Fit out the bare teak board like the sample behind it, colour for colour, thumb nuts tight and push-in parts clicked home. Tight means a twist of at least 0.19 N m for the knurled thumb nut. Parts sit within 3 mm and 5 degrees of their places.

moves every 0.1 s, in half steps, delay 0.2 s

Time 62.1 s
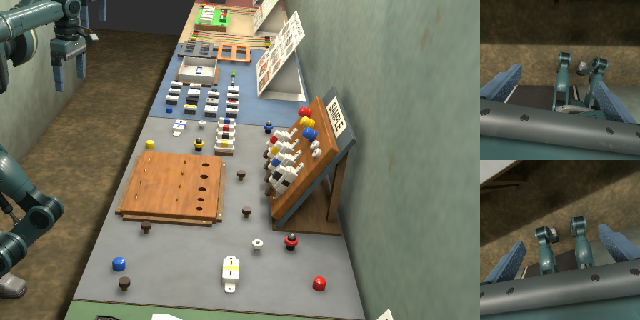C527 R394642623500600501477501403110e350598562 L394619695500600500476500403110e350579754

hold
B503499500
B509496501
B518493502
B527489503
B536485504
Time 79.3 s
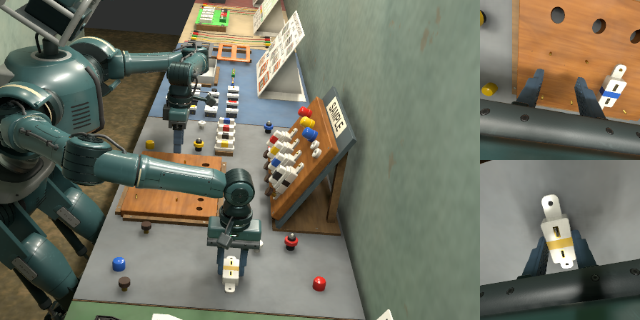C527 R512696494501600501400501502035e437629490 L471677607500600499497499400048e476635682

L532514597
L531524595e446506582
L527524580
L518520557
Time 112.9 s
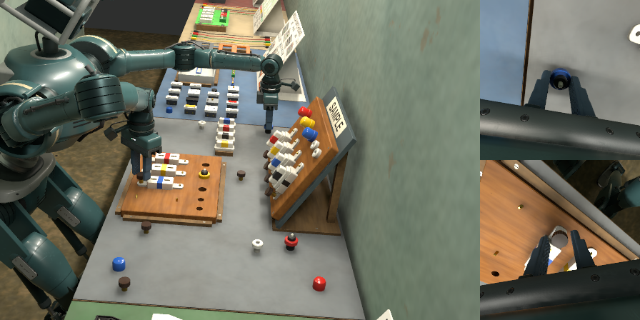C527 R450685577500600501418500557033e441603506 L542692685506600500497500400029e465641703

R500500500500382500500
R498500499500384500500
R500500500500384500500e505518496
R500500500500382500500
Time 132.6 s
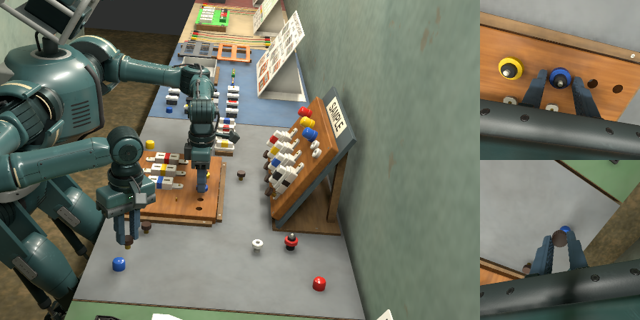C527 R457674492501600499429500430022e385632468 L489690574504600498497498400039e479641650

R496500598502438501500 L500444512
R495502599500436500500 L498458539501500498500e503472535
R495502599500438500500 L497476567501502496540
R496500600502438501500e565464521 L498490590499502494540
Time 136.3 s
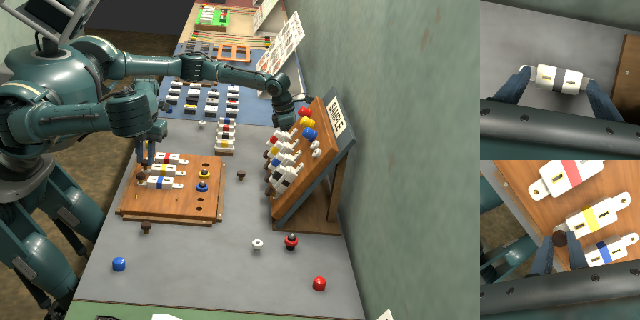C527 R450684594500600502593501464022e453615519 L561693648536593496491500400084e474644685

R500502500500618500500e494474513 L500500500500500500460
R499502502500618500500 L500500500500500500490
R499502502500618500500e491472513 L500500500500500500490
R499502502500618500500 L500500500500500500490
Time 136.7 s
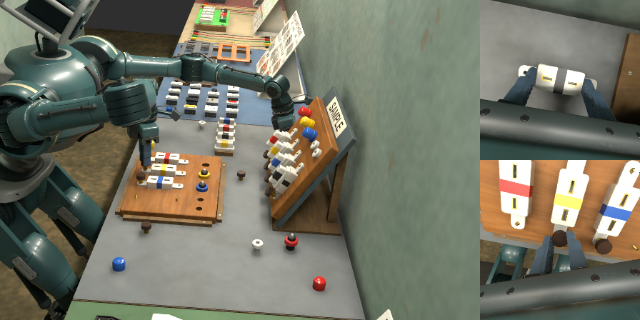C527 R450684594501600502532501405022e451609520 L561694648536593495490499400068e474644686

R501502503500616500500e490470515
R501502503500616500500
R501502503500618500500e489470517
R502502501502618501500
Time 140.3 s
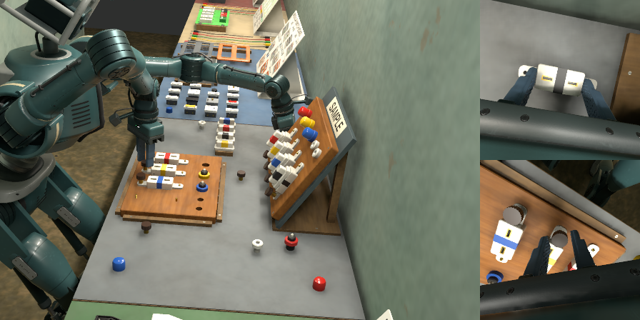C527 R450685594500600501425500566033e442589531 L561694648536593495490499400068e474644686

R500500500500382500500
R500500500500382500500
R498500499499382502500e515530488
R498500499499384502500
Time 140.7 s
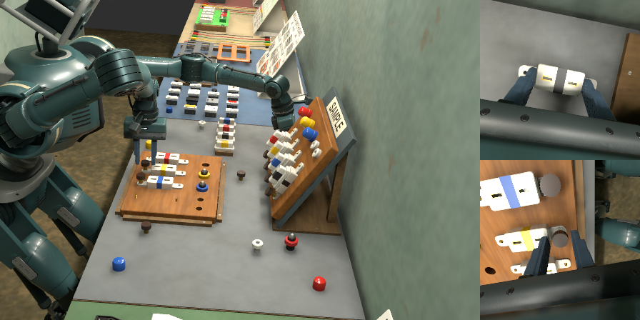C527 R450685594500600501401500483033e447597525 L561694648537593495490499400068e474644686

R500500500500384500500
R500502500500382500500e511528491
R499502502500382500500
R499500502500382500500
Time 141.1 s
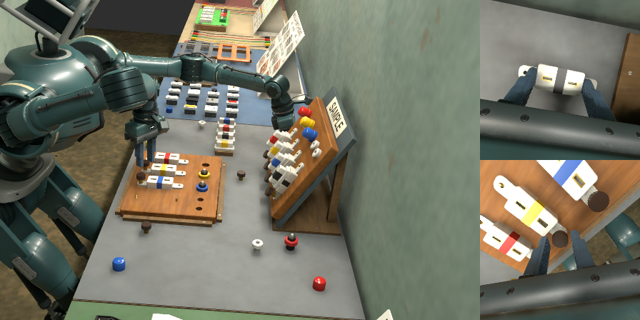C527 R450685594500600501452501413033e450605522 L561694648536593495490499400068e474644686

R500500500500384500500e507522493
R501500498500384500500
R500500500498398499483
R500500500500482500500
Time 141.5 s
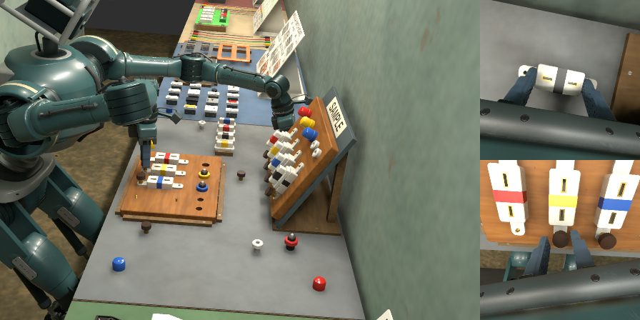C527 R450685594500600501538501408033e452610521 L561694648536593495490499400068e474644686

R500500500500570500500e494482506
R500500500500610500500
R500500500500618500500
R500500500500618500493e492470509
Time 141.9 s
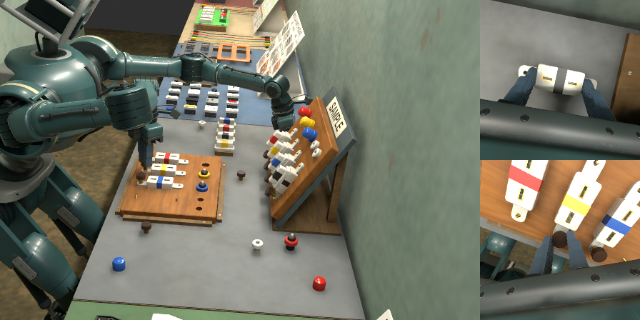C527 R450685594500600501552501415022e452611520 L561694648537593495490499400068e474644686

R500500500500618500500
R499500502500618500504
R499500502501618498500e487468513
R499500502501616498500
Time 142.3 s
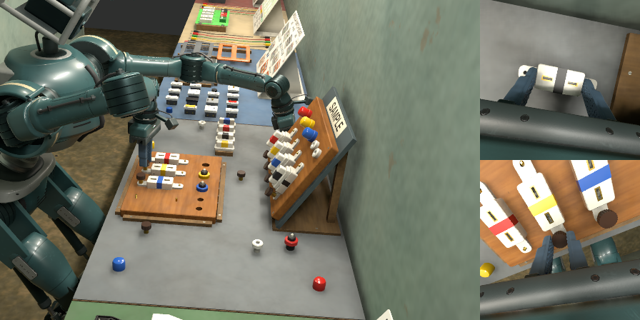C527 R450685594500600501466500406022e450605522 L561694648536593495490499400068e474644686

R499500502500618500500e486466515
R499500502501618498500
R501500503501618498500e481464518
R501500503503616499500
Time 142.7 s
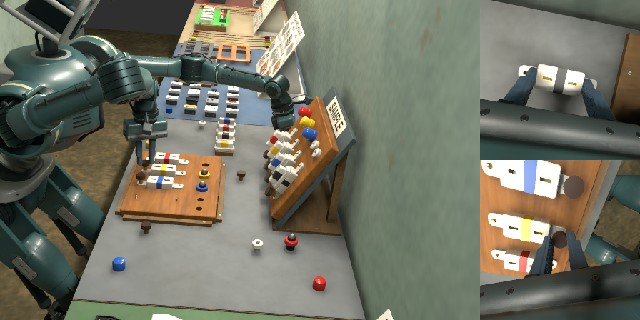C527 R450685594500600500405500468022e448599525 L561694648536593495490499400068e474644686

R501500503501616498500
R501500503501618498500e477460528
R501500503501618498500
R502500501501618498500e470458535
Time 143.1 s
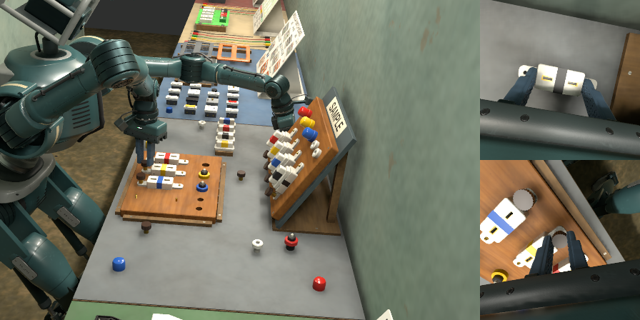C527 R450685594500600500416500554022e443591529 L561694648536593495490499400068e474644686

R502500501500618500500
R501500503500618500500
R501500503501616498500
R501500503501616498500
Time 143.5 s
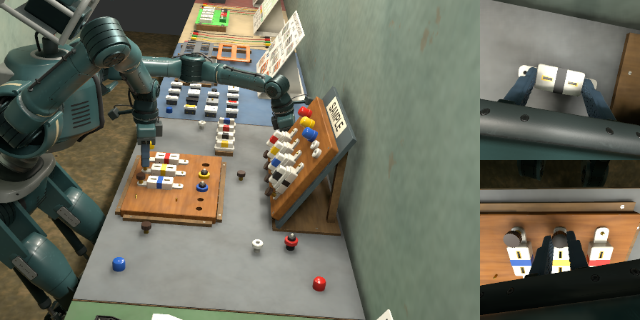C527 R450685594500600501490499600022e437582536 L561694648536593495490499400068e474644686

R500500500500618500500
R499500502500618500500
R499500502500608500500
R500500500500566500500
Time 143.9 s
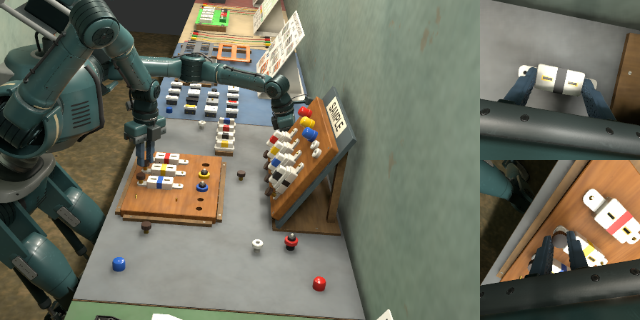C527 R450685594500600501572499570022e429575546 L561694648536593495490499400068e474644686

R500500500500522500500
hold
hold
R500500500500450500510
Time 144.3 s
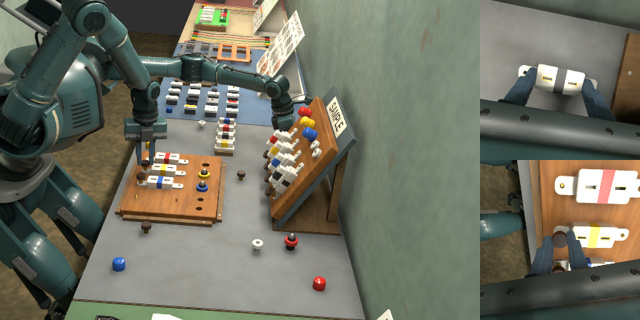C527 R450685594500600501597500525022e424572552 L561694648536593495490499400068e474644686

R500500500500400500500
R500500500500384500500
R500500500500384500500
R500500500500382500500
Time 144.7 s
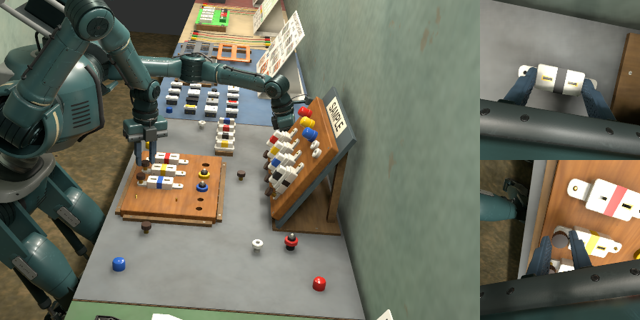C527 R450685594500600501581500558032e428574548 L561694648536593495490499400068e474644686

R500500500500382500500
R500500500500384500500
R500500500500384500500
R500500500500384500500e526534472
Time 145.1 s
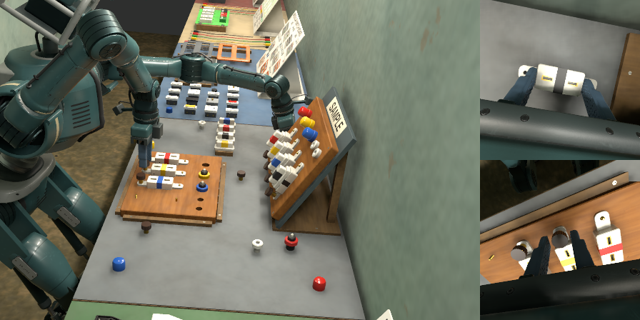C527 R450685594500600501505499600032e436582537 L561694648536593495490499400068e474644686

R500500500500382500500
R500500500500384500500
R500500500500384500500
R500500500500382500500e517532482
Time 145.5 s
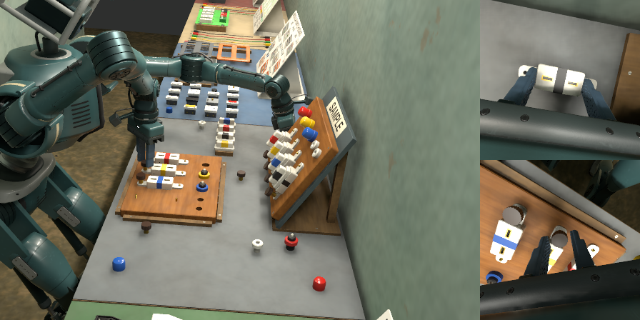C527 R450685594500600501425499566032e443590530 L561694648536593495490499400068e474644686

R500502500500382500500
R500500500500384500500
R500500500500384500500e514530485
R500500500500382500500
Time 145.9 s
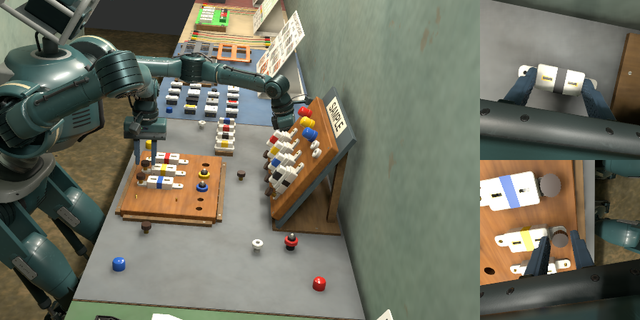C527 R450685594500600501401500483032e447598525 L561694648537593495490499400068e474644686

R500500500500382500500
R500502500500384500500e510528492
R500502500498384499500
R500500500498382499500
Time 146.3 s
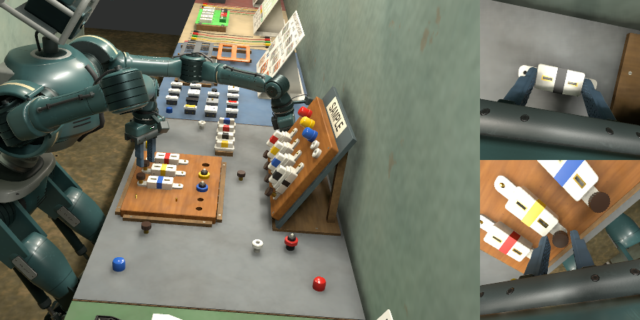C527 R450685594500600501452501412032e450605522 L561694648536593495490499400068e474644686

R498500499499382502500e507524493
R500500500499382502500
R500500500500398500483
R500500500500482500500
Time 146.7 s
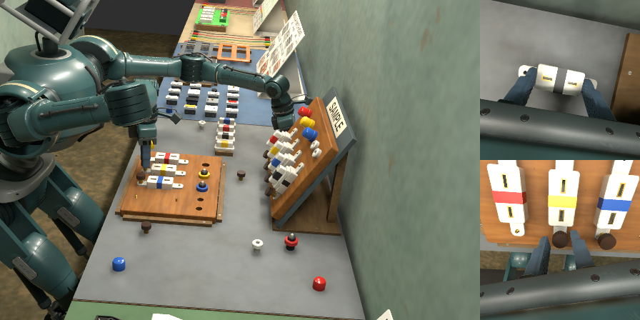C527 R450685594500600501538501407032e452611521 L561694648536593495490499400068e474644686

R500500500500572500500e495480508
R500500500500610500500
R499500502500616500500
R499500502500618500500e492472509
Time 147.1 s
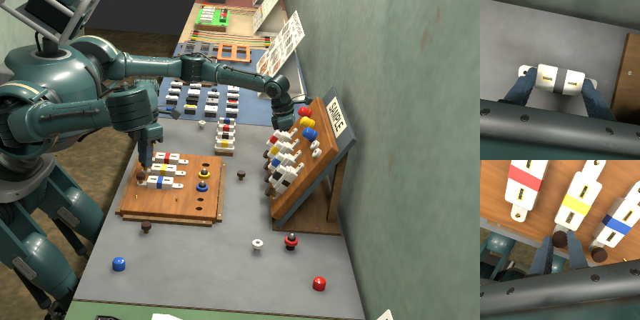C527 R450685594500600501552501414022e452612520 L561694648536593495490499400068e474644686

R499500502500618500500
R500500500500618500504
R499500502500618500500e488468514
R499500502500618500500
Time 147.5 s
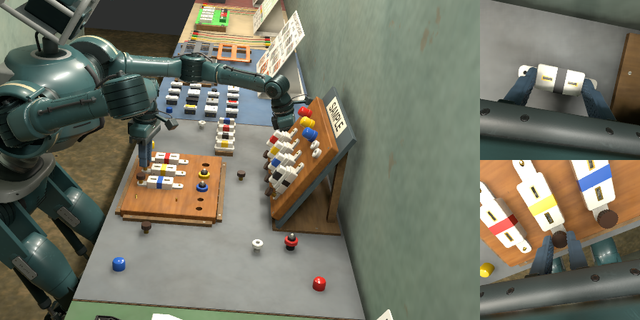C527 R450685594500600501466501406022e451606522 L561694648536593495490499400068e474644686

R499500502500618500500
R501500503500618500500e485466516
R501500503501616498500
R501500503501618498500
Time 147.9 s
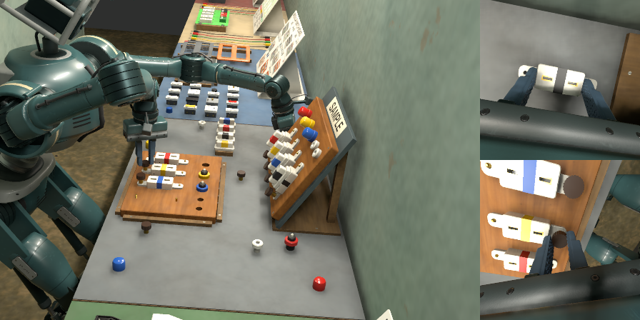C527 R450685594500600501405500468022e448600525 L561694648536593495490499400068e474644686

R499500502501618498500e480462523
R499500502501618498500
R499500502500618500500e473458530
R499500502500616500500
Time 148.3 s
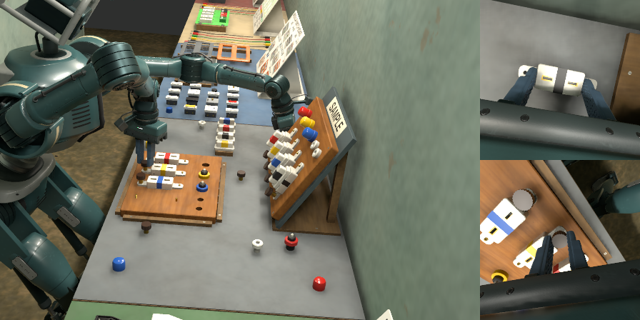C527 R450685594500600501416499554022e444592529 L561694648536593495490499400068e474644686

R501500503500616500500
R499500502500618500500
R499500502500618500500
R499500502500616500500
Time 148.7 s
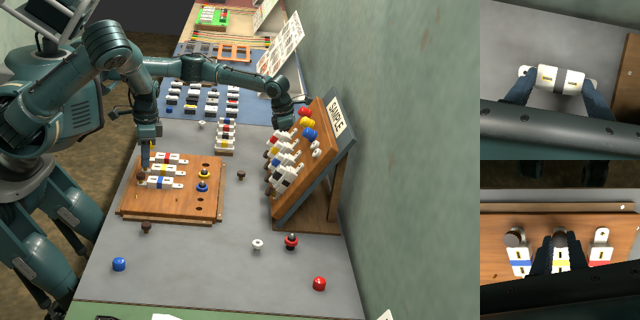C527 R450685594500600501490499599022e438583535 L561694648536593495490499400068e474644686

R499500502500616500500
R499500502500618500500
R499500502500610500500
R501500503500568500500
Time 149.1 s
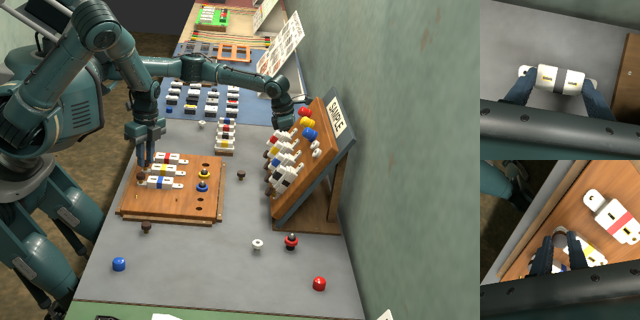C527 R450685594500600501571499570022e431576545 L561694648536593495490499400068e474644686

hold
hold
hold
R499500502500448500510
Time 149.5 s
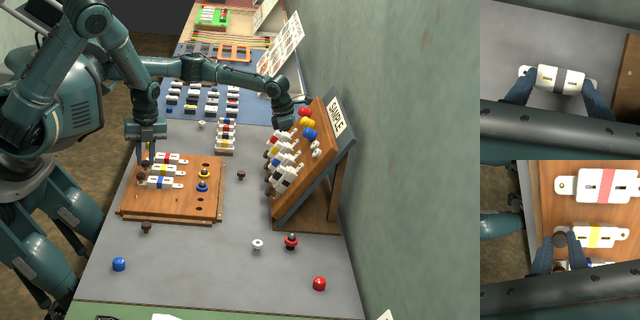C527 R450685594500600500597500524022e425573551 L561694648536593495490499400068e474644686

R500500500500398500500
R500500500500382500500
R500500500500382500500
R500500500500382500500
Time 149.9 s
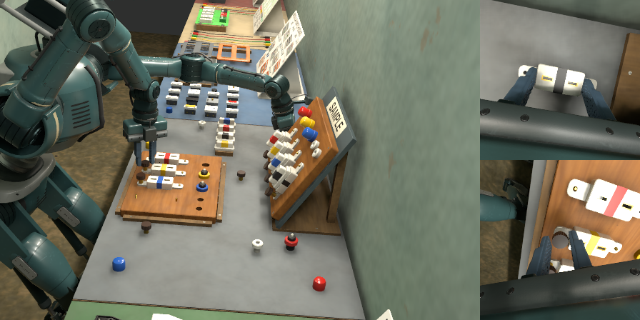C527 R450685594500600500581500558032e429575547 L561694648536593495490499400068e474644686

R500500500500384500500
R500500500500384500500
R500500500500384500500
R500500500500382500500e526534472
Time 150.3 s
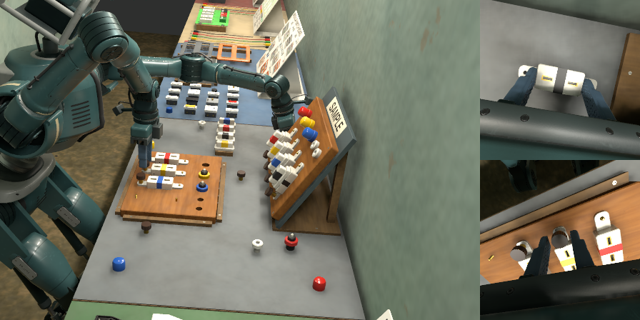C527 R450685594500600501505499600032e437582537 L561694648536593495490499400068e474644686

R500500500500382500500
R500500500500384500500
R500500500500384500500
R500500500500384500500e517534482
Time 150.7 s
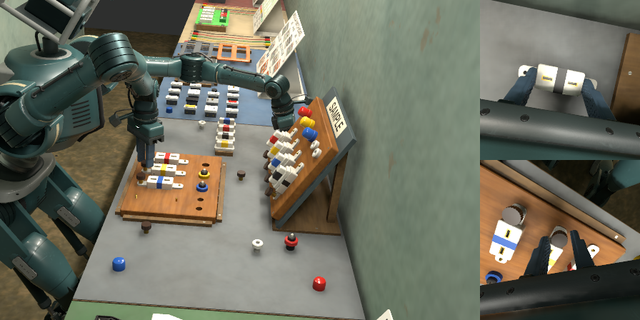C527 R450685594500600501425499566032e443591530 L561694648536593495490499400068e474644686

R500500500500382500500
R500500500500382500500
R500502500500382500500e514530490
R500502500498384499500
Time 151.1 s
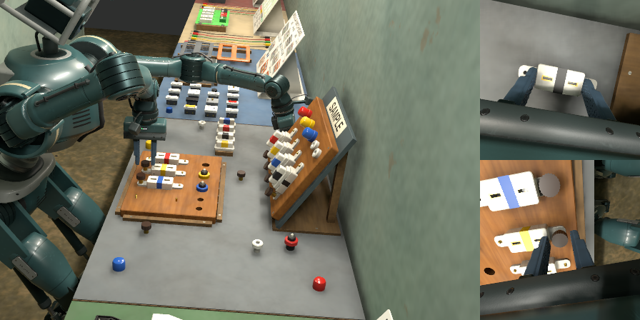C527 R450685594500600501401500483032e448599525 L561694648536593495490499400068e474644686

R500500500498384499500
R500500500499382502500e510528492
R500500500499382502500
R500500500500384500500
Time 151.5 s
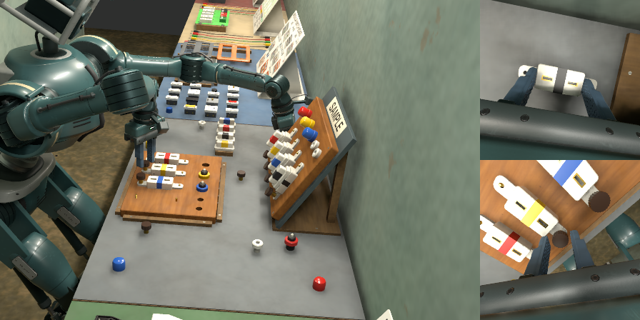C527 R450685594500600501451501413032e451606522 L561694648536593495490499400068e474644686

R500500500500382500500e507522493
R500500500500382500500
R500500500500400500483
R500500500500482500500
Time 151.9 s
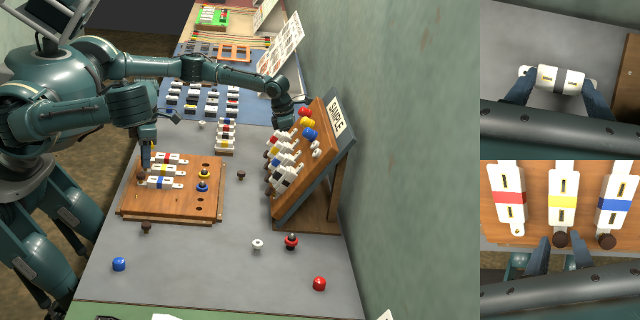C527 R450685594500600501538501408032e452611521 L561694648536593495490499400068e474644686

R500500500500570500500e495482508
R500500500500610500500
R500500500500616500500
R500500500500618500500e492472509
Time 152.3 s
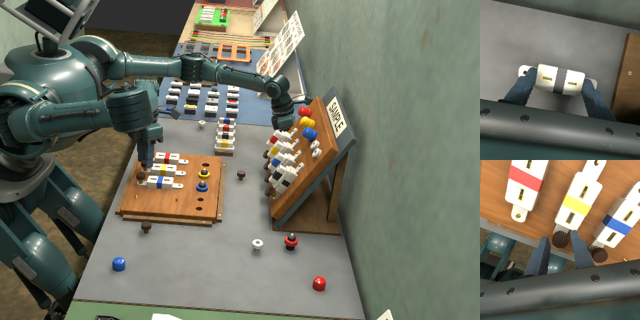C527 R450685594500600501552501414032e453612520 L561694648536593495490499400068e474644686

R499500502500618500500
R499500502500618500500
R499500502501616498500e489470509
R499500502501616498500
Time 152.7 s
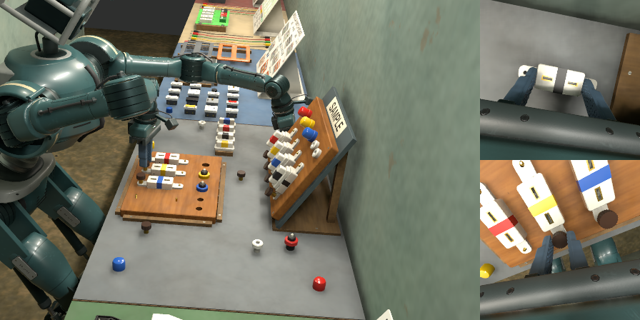C527 R450685594500600500466500406022e451607522 L561694648536593495490499400068e474644686

R499500502501618498500e487468513
R499500502503618499500
R501500503501616498500e482464517
R501500503501618498500
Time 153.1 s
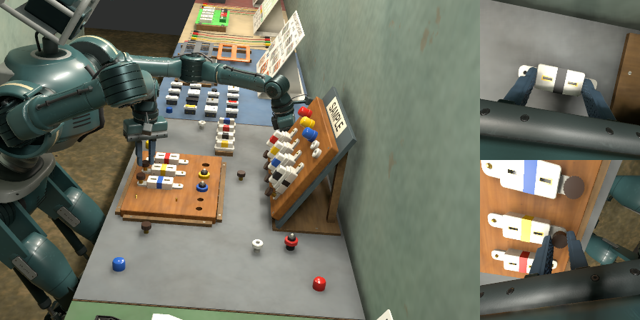C527 R450685594500600500405500468022e448600524 L561694648536593495490499400068e474644686

R501500503501618498500
R501500503501618498500e478460526
R501500503501618498500
R501500503499618497500
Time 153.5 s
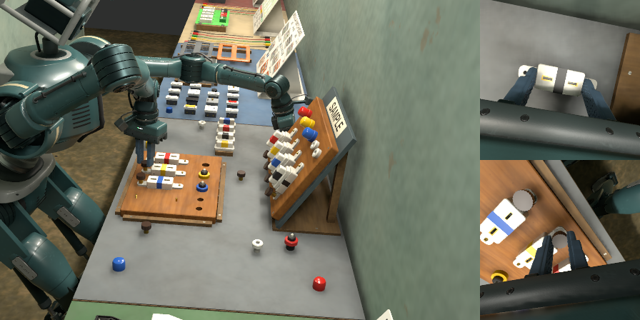C527 R450685594499600501416499554022e445593528 L561694648536593495490499400068e474644686

R501500503499616497500
R501500503500616500500e468460541
R501500503500618500500
R502500501500618500500
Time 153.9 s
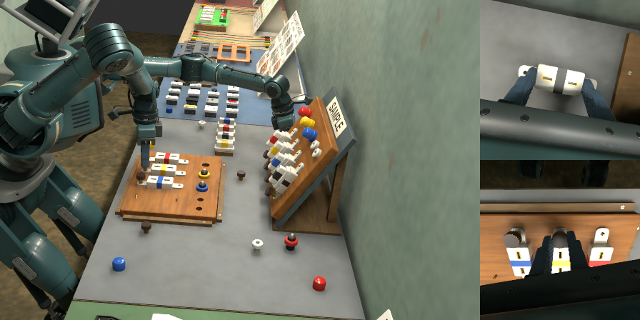C527 R450685594500600501490499599022e439585534 L561694648536593495490499400068e474644686

R502500501500616500500
R502500501498616499500
R502500501498610499500
R502500501500568500500
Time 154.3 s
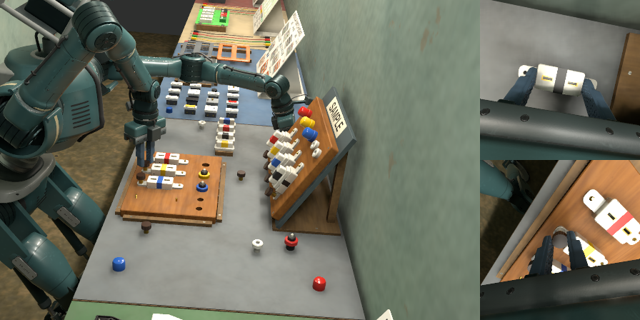C527 R450685594500600501571500570022e431577544 L561694648536593495490499400068e474644686

R500500500500522500500
hold
hold
R500500500500450500510
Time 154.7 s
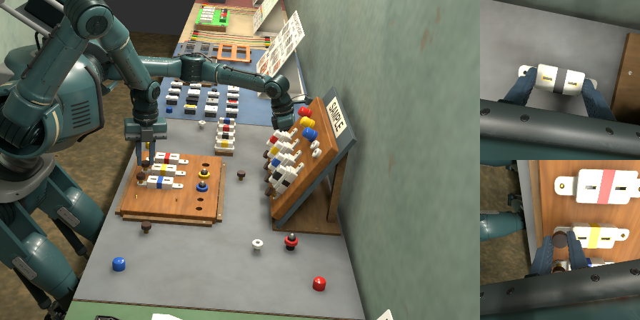C527 R450686594500600501597500525022e426573551 L561694648536593495490499400068e474644686

R500500500500400500500
R500502500500384500500
R500502500500382500500
R500500500500382500500
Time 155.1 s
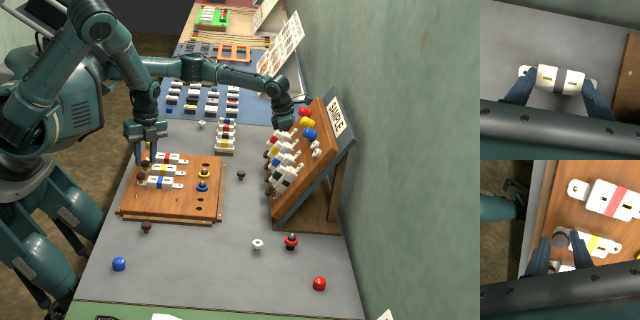C527 R450685594500600501581500558032e430575546 L561694648536593495490499400068e474644686

R500500500500384500500
R500500500500384500500
R500500500500384500500
R500500500500382500500
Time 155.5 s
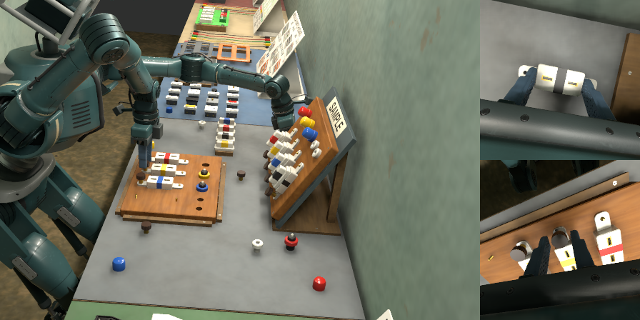C527 R450686594500600501505499600032e438583536 L561694648536593495490499400068e474644686

R500500500500382500500
R500500500500384500500e519532479
R500500500500384500500
R500500500500382500500
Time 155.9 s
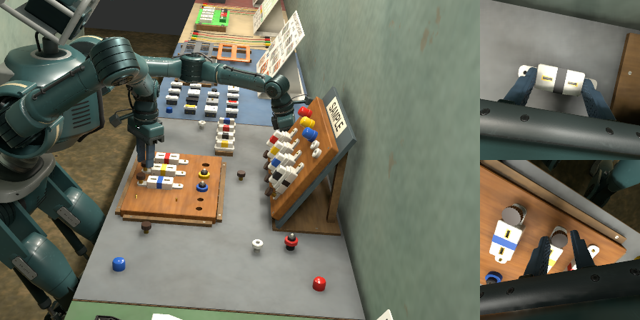C527 R450685594500600501425499566032e444592529 L561694648536593495490499400068e474644686

R500500500500382500500e515532484
R500500500500384500500
R499500502500384500500
R500502500499382502500e512530489
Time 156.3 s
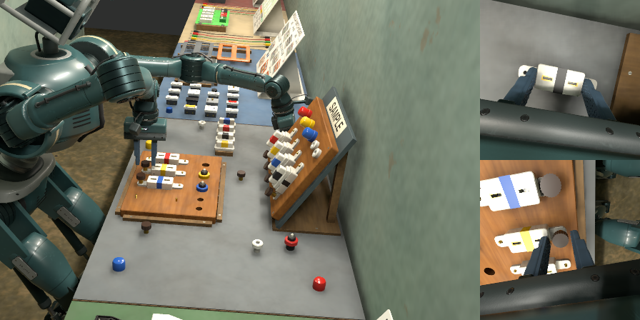C527 R450685594500600501401500483032e448600525 L561694648536593495490499400068e474644686

R500502500500382500500
R500500500500382500500
R498500499500382500500e507522493
R500500500500384500500
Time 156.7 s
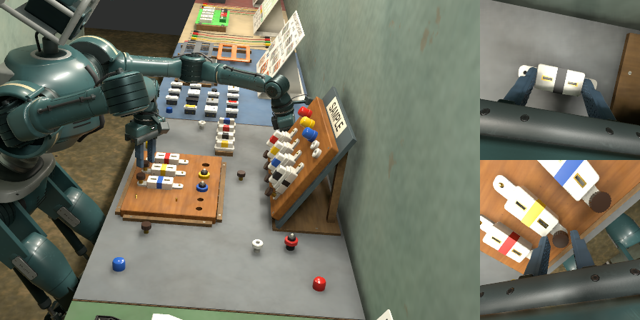C527 R450686595500600501452501413032e451607522 L561694648536593495490499400068e474644686

R500500500498384499500
R500500500498382499500e507522497
R500500500499398502483
R500500500500482500500
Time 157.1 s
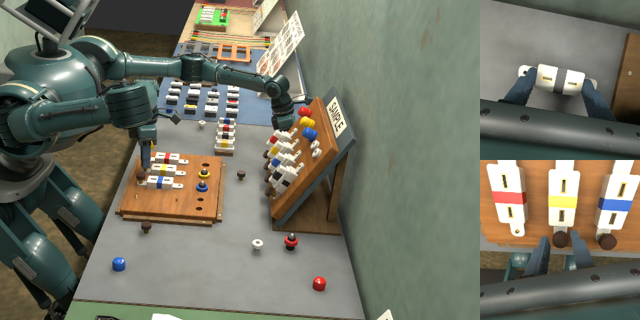C527 R450685594500600501538501407032e453612520 L561694648536593495490499400068e474644686

R500500500500570500500e496484502
R499500502500610500500
R499500502500618500500
R499500502500618500500e493472507
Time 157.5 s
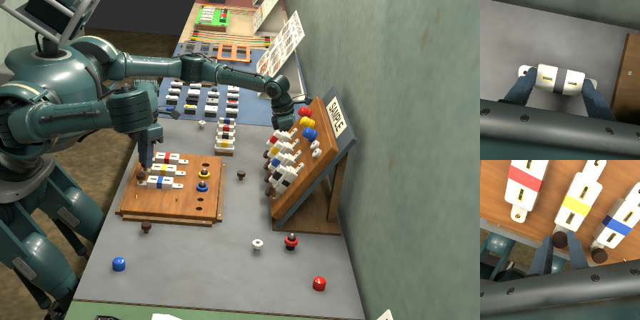C527 R450686594500600501552501415022e453613520 L561694648536593495490499400068e474644686

R499500502500618500492
R499500502500618500500
R499500502501618498500e488470511
R499500502501618498500
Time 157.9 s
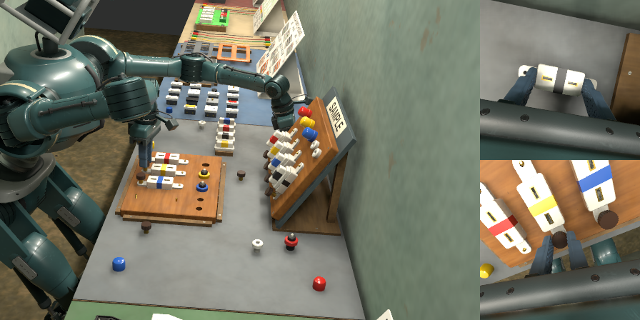C527 R450686594500600501466500406022e451608522 L561694648536593495490499400068e474644686

R499500502501618498500e487466513
R499500502501618498500
R501500503501618498500e485466516
R501500503501618498500
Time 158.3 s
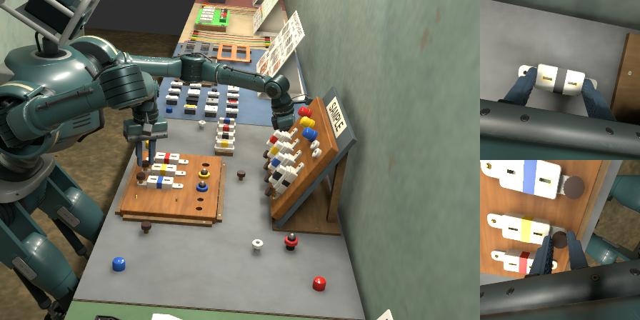C527 R450686594500600500405500468022e449601524 L561694648536593495490499400068e474644686

R501500503501616498500e480462520
R501500503501618498500
R501500503501618498500
R501500503499616497500
